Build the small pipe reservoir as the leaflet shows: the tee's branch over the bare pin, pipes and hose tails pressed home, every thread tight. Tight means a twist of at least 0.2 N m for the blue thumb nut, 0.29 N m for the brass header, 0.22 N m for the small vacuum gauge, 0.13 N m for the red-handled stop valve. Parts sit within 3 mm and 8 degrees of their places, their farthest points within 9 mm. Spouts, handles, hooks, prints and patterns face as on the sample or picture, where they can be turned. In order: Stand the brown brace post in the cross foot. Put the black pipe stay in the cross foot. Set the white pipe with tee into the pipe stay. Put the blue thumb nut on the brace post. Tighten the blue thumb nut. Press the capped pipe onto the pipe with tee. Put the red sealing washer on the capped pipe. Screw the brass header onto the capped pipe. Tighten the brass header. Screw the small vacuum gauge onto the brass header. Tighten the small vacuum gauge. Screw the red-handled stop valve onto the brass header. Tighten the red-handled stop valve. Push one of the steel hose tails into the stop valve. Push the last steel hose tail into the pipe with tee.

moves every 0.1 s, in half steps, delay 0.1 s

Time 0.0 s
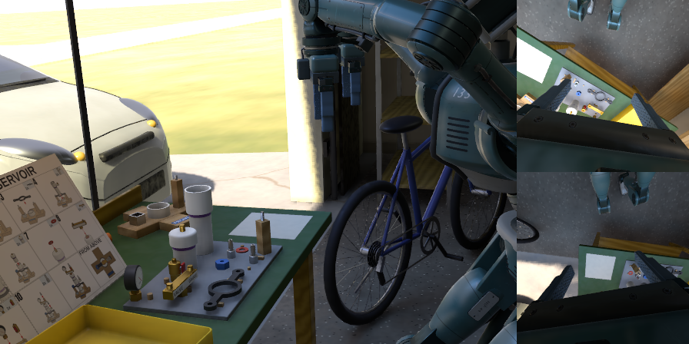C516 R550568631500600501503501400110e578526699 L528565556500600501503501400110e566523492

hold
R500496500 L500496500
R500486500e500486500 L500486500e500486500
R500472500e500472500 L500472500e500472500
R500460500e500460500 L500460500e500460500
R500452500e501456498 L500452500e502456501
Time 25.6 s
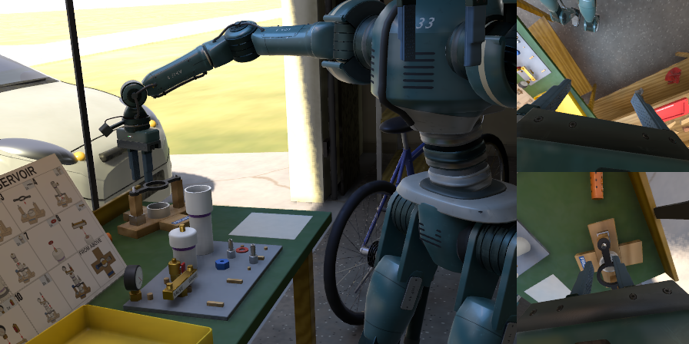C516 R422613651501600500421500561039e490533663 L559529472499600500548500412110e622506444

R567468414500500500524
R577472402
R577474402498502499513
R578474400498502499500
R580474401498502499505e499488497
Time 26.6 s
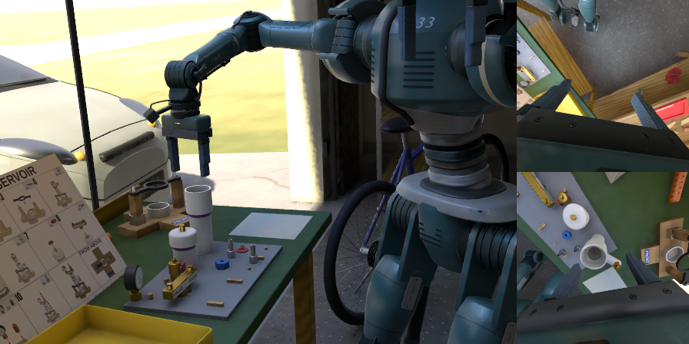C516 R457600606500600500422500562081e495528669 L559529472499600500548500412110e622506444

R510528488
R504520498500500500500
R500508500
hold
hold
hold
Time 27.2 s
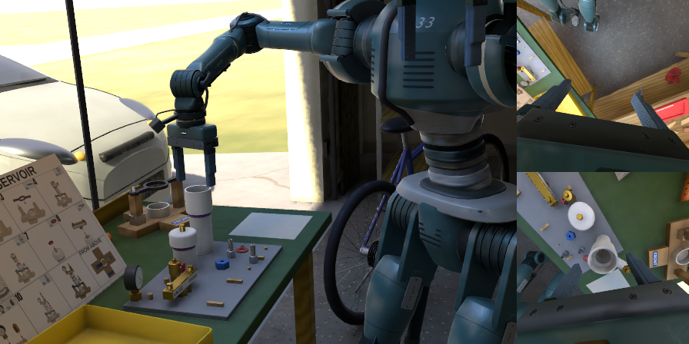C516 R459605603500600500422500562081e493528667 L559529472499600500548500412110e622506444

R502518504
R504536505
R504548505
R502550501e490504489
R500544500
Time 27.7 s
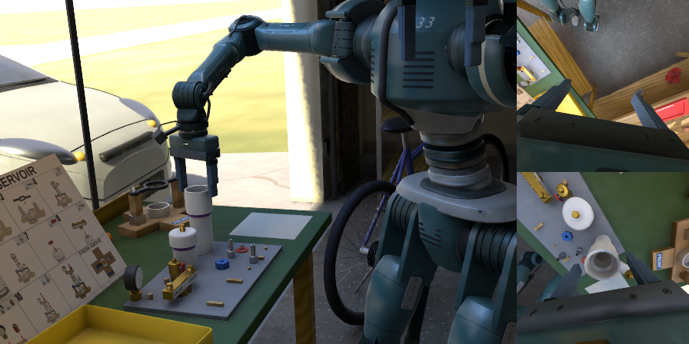C516 R460612604500600500422500562081e492530666 L559529472499600500548500412110e622506444

R498528499
R500514500
hold
hold
R500500500500498500460
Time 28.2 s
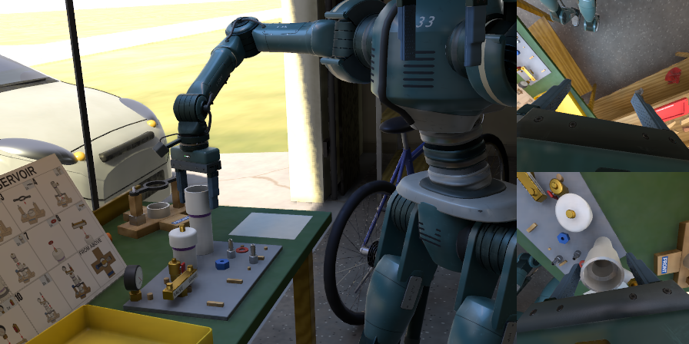C516 R460618604500600500422500562081e491531664 L559529472499600500548500412110e622506444

R500500500500498500460
R500500500500500500460
R500500500500502500460
R500500500500500500460
R500500500500500500490
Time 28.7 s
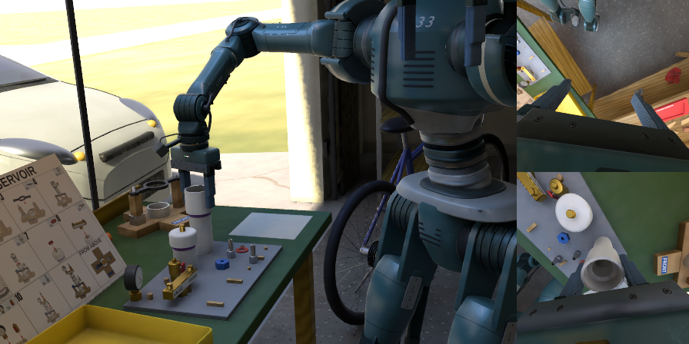C516 R460618604500600500422500562059e491531664 L559529472499600500548500412110e622506444

R500500500500500500490
R500500500500500500490
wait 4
R500478500
R499452502
R498428503
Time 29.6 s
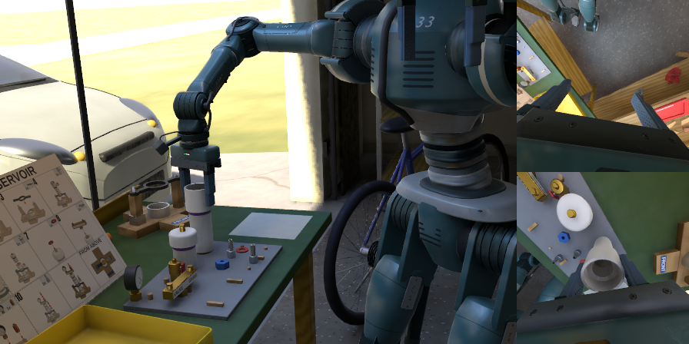C516 R460615604500600500422500562059e491531665 L559529472499600500548500412110e622506444

R494418510502502501500
R481428533503512499500
R466446557500522500500
R452462583500532500500
R443466601500538500500
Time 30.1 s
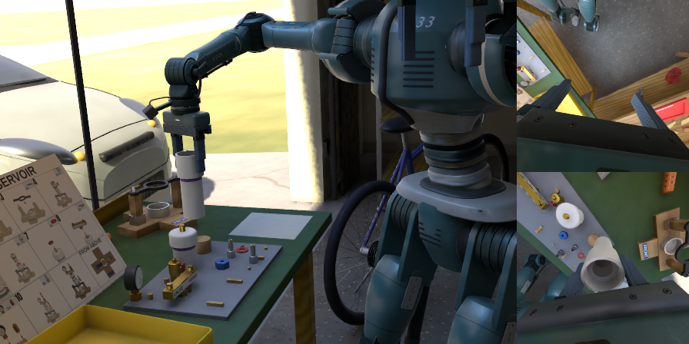C516 R455598613500600500429500571059e497529671 L559529472499600500548500412110e622506444

R438468608500540500500
R437468609500542500500
R437468609502542501500
R438468608502540501500
R441468604503540499500
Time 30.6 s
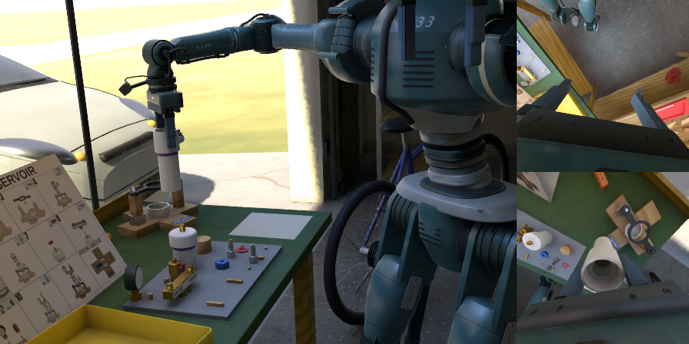C516 R439590641501600500460500592059e504531677 L559529472499600500548500412110e622506444

R442472598503538499500
R454486580502530501500e483486486 Le502500501
R467502555502522501500
R481516530
R492526512
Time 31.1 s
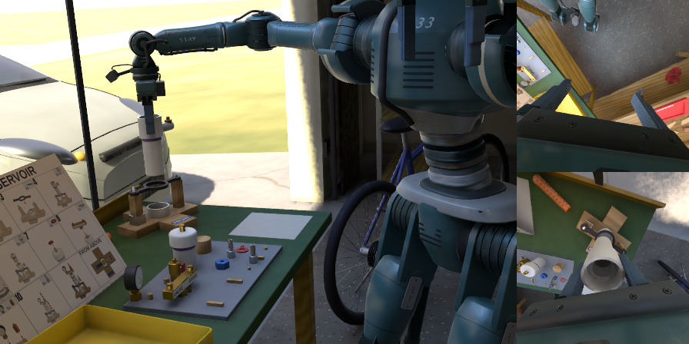C516 R427586662501600500487500599059e501529675 L559529472499600500548500412110e622506444

R498520503
R498506499500500500500
hold
hold
hold
R501506498
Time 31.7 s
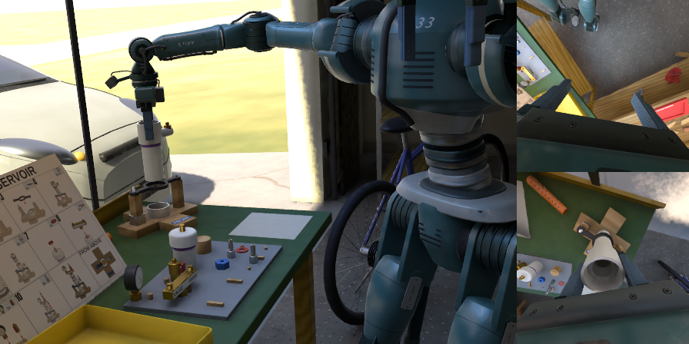C516 R427590663501600501487499599059e500529674 L559529472499600500548500412110e622506444

R502512497500502500500
R501518498
R500516500
R500514500
R501512498
